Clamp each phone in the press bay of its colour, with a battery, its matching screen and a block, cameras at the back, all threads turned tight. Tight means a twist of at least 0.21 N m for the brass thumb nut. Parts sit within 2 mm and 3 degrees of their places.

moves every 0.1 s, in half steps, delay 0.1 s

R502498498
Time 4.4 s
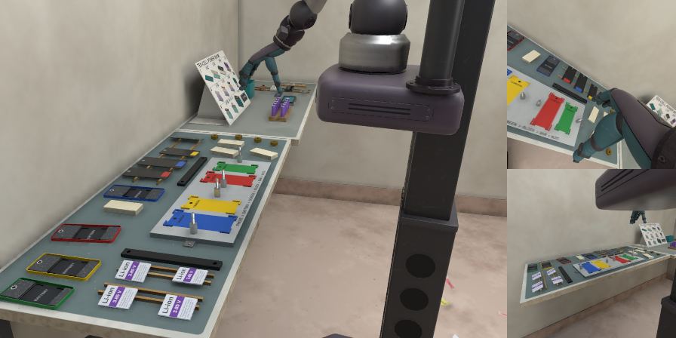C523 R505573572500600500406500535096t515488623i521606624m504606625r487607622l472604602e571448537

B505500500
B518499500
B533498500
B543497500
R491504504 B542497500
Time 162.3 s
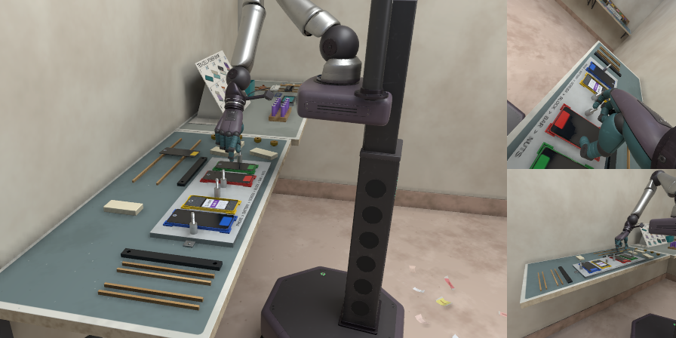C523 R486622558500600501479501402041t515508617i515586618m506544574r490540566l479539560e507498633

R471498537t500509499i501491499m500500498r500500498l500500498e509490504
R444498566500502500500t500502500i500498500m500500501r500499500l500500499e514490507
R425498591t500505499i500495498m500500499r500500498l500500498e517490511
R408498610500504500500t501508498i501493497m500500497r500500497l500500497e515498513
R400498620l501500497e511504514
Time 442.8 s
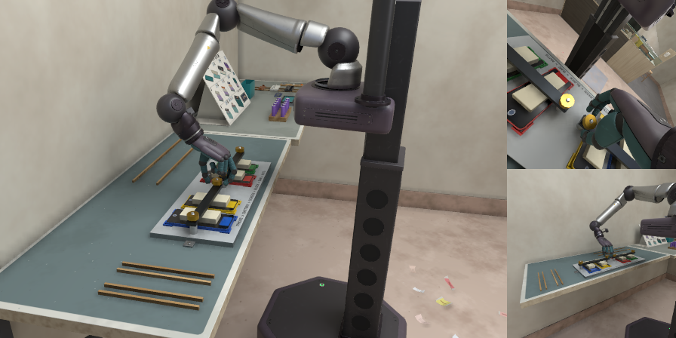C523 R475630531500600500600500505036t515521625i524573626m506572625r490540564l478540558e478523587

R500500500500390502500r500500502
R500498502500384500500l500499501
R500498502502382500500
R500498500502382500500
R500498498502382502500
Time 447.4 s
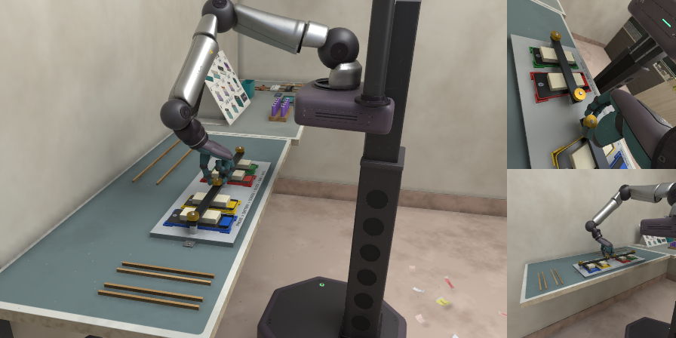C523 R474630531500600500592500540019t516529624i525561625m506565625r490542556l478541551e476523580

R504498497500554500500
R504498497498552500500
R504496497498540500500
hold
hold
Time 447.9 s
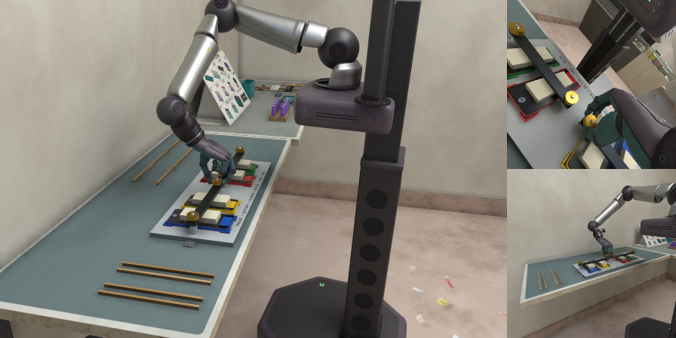C523 R474630531500600500600500509019t516529624i525561625m506565625r490542556l478541551e477523586

hold
hold
R504498497500516500500
R504498497500532500500
R504498497498546500500
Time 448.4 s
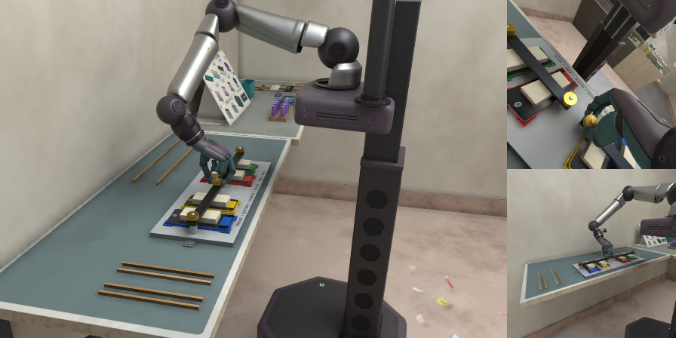C523 R474630531500600501600500503019t516529624i525561625m506565625r490542556l478541551e478523588

R504496497498552500500
R502498498498554500500e516514558
R501498496500556500500e519518563
R501498496500556500500e522520567
R501496496498556500500e524526569
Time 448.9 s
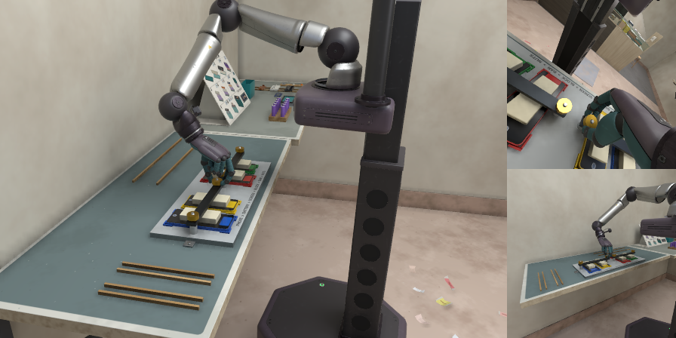C523 R475630531500600500595500469019t516529624i525561625m506565625r490542556l478541551e481525598

R501496496498554502500
R501496496498554502500
R501496496498554500500e527502552
R499498496498556500500e530514559
R499498496498556500500
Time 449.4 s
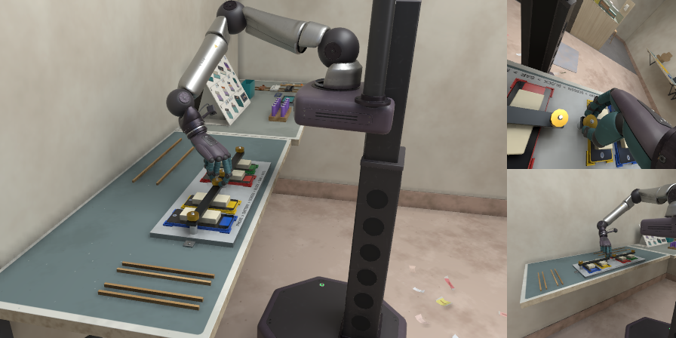C523 R475630531500600500578500437019t516529624i525561625m506565625r490542556l478541551e486527609

R499496496500556500500
R499496496500554502500
R499496496500552502500
R500496498498538502500
R498496498498524500500t502532486i496483493r500501500l500501500
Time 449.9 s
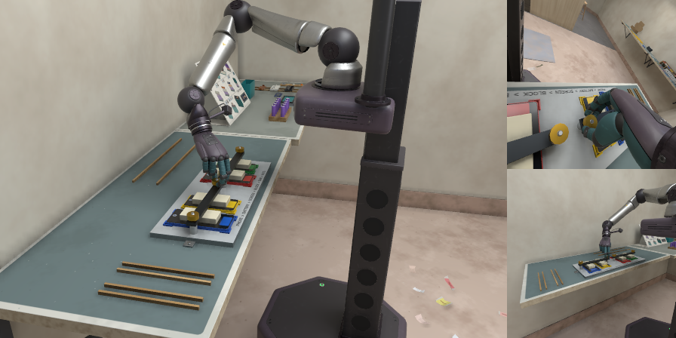C523 R475630530500600501551500414019t516529624i525561625m506565625r490542556l478541551e490525615

hold
hold
hold
R502498500500500500500
hold
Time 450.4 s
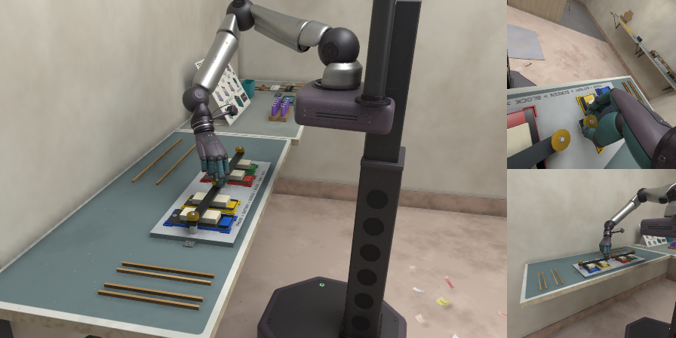C523 R475630530501600500545499411019t515529624i523561625m506565625r490543556l478542551e491525616

hold
hold
R502498500
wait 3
Rt501530488m500485493
Rt500515495i499492497m500492497
Rt500499500i500501500m499500500
Rt500498500i500503500m500502500
Rt500497500i500504500m500504500
R502500502t500492500i500512500m500510500r500499502l501499502
Rt500491500i500510500m500509500r500499504l500499503
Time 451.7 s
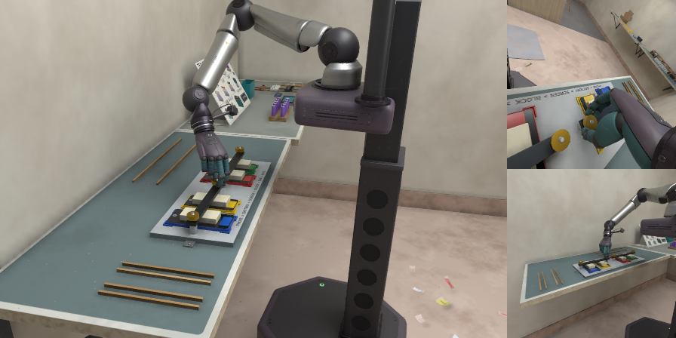C523 R475630530501600500545500410027t515525624i523565625m506568625r490543556l478542551e491525616

Rt500495500m501504500r500497505l501498505
Rr500499506l500499503
R500498500500478502500l500500503
R498496498500444502500r500501503l500500502
R496496499500412502500t500501500r500500502
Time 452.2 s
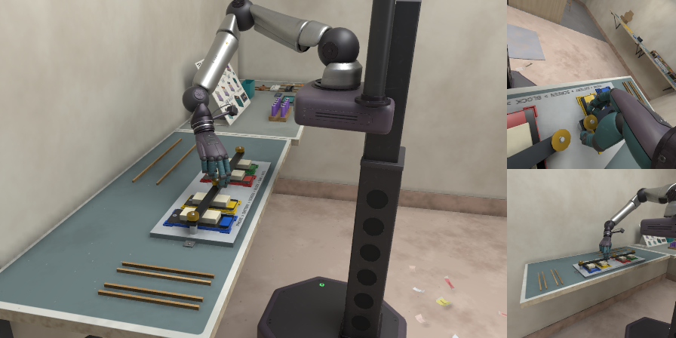C523 R475630530500600500549500413041t515519624i523574625m506574625r490541564l478540557e490526615

R496498501500392500500l501500501
R498498502500384500500r500499501l501500501
R500498502500382500500
R502498502500382500500r500500501l500499501
R502498500502382500500
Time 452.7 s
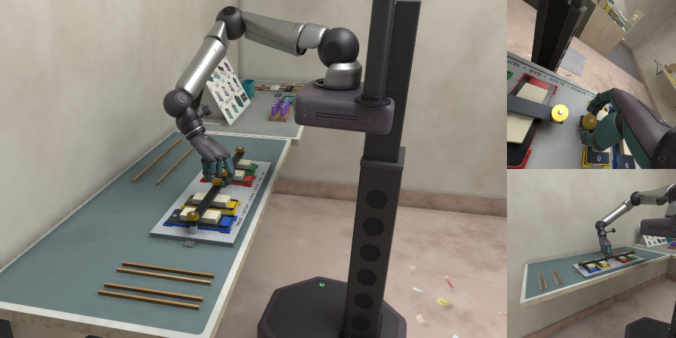C523 R475630530500600500594500467040t515519624i523574625m507574625r490540566l479540559e481531601

R500498500502382500500
R500498500502382500500
R500498500502382500500
R500498500502382500500
R500498500500382500500
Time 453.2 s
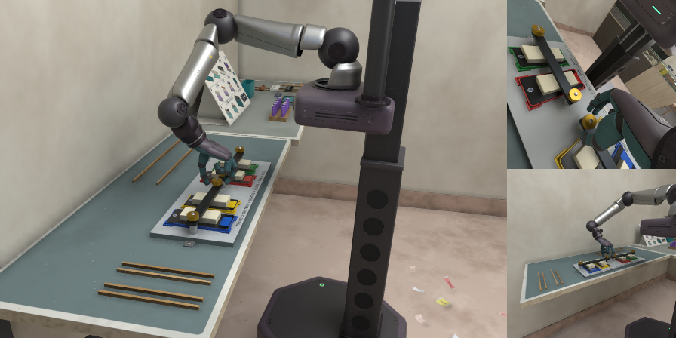C523 R474630530500600500589500545040t515519624i523574625m507574625r490540566l478539559e475531583

R500498500500382500500
R500498500500382500500
R502498500502382502500
R502498500502382502500
R502498500500382502500
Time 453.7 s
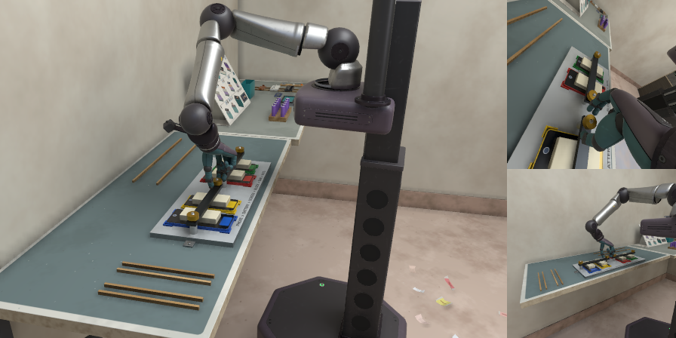C523 R474630530500600500529500596040t515519624i523574625m507574625r490540566l478539559e475525572

R502498500500382500500e508464480
R502498500500382500500
R504498499500382500500
R504498499500382502500
R506498499500382502500e515458515
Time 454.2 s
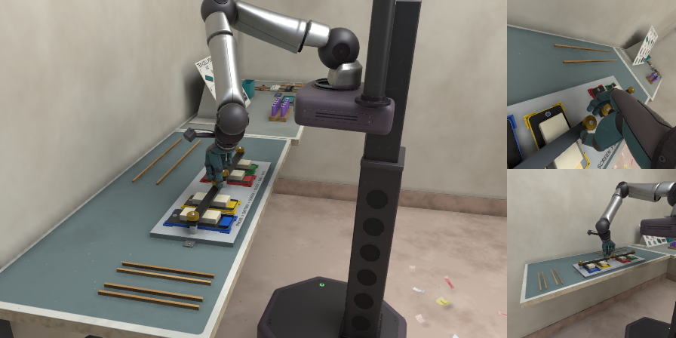C523 R474630530500600500451500587040t515519624i523574625m507574625r490540566l478539559e477517570

R506498499500382502500
R506498499500382500500
R504496499500382500500e524454548
R506496499500382500500
R506498501500382500500
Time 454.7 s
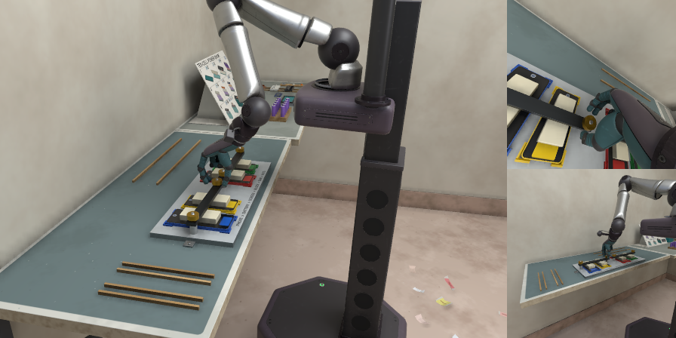C523 R474630530500600500403500526040t515519624i523574625m507574625r490540566l478539559e481508577

R506498501500382500500
R504498501498382500500e537470584
R505498503498404500500
R503498505498438502500
hold
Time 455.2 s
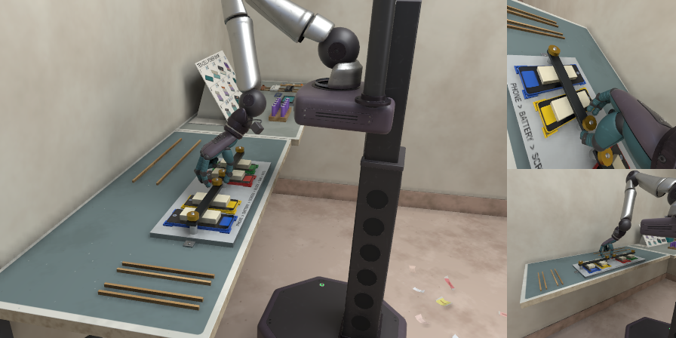C523 R474630529500600500412500453040t515519624i523574625m507574625r490540566l478539559e487502590

hold
R502500502500498500500
hold
hold
R502498498
R498498482
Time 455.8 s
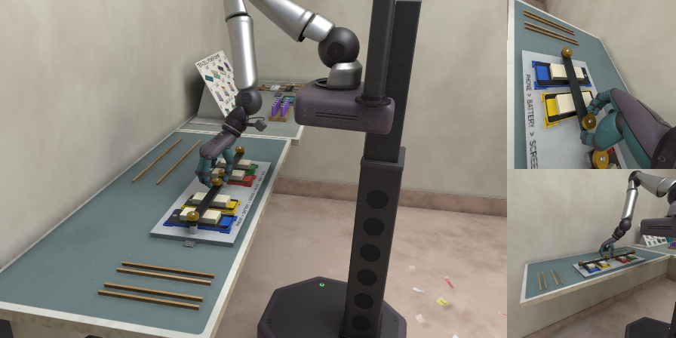C523 R474630530500600500416500446040t515519624i523574625m507574625r490540566l478539559e487502591

R492498463
R476498452
R460498455
R446496474
R441496500
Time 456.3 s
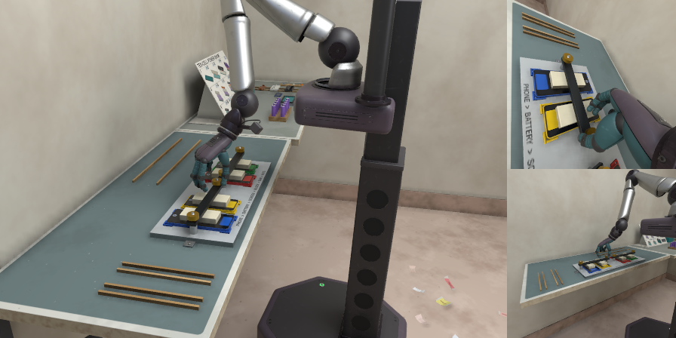C523 R470630522500600500416500446045t518514625i523574625m507574625r490540566l478539559e485501583

R453498528t496507500
R473498548t493507500
R503500556t489504500e516504558
R528500556
R553502532t490493500
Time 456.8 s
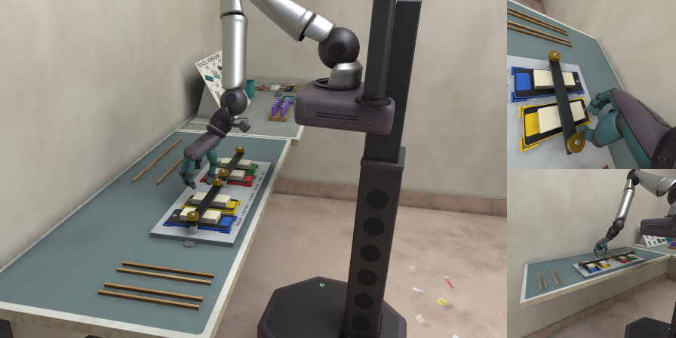C523 R465629528500600500416500446030t514529623i523574625m507574625r490540566l478539559e488501589

R560500506t495490501
R548500476t498490501
R532500455t503492501
R515500444t506496500
R500498441t507500500
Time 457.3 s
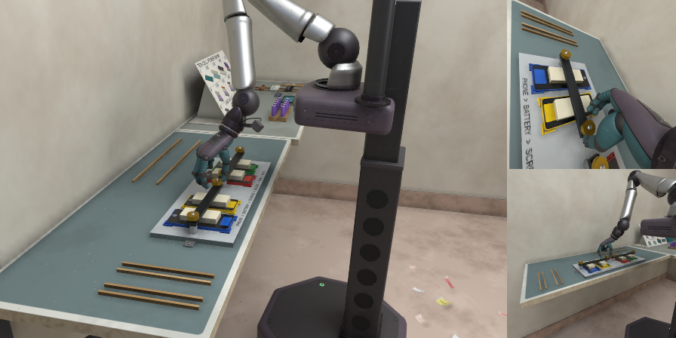C523 R473630526500600500416500446046t508514624i523574625m507574625r490540566l478539559e487502589

R466498452t507504500
R437498472t504504500
R424498517t501504500
R435498562e516498560
R482498591
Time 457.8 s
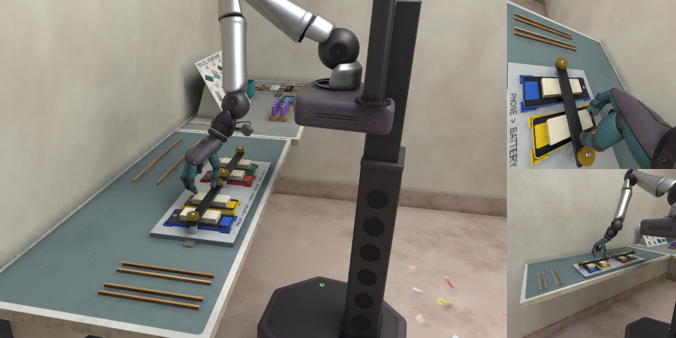C523 R463630522500600500416500446041t515518624i523574625m507574625r490540566l478539559e486501583

R533498591
R575498548
R586498501
R567498480
R539498482
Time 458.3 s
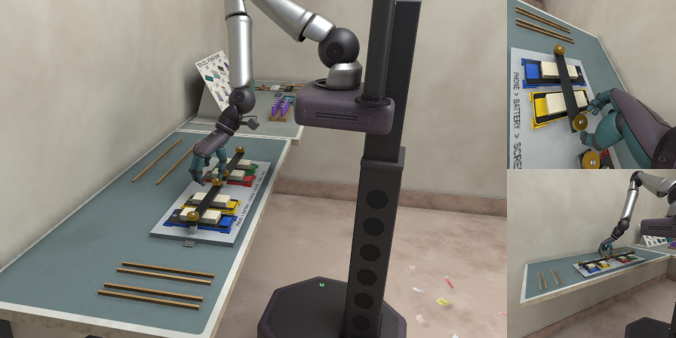C523 R473630531500600500416500446041t515519624i523574625m507574625r490540566l478539559e488502593

hold
hold
hold
hold
Rt500504500i501496500m500496500
hold
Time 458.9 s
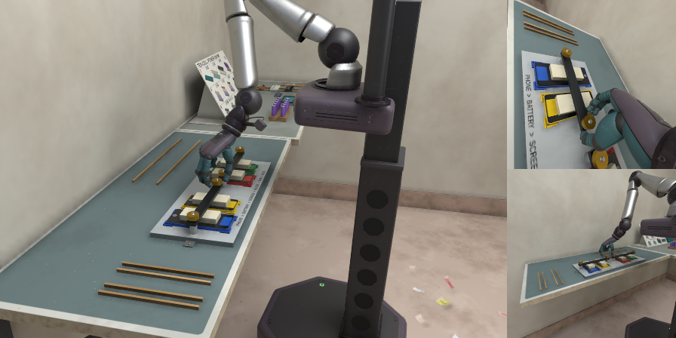C523 R474629530500600500416500446039t515520624i523573625m507573625r490540566l478539559e488502592

Rt500504500i500495500m500496500
Rt500504500i500495500m500496500
Rt500504500i500495500m500496500
Rt500504500i500495500m500496500
Rt500501500i500495500m500496500
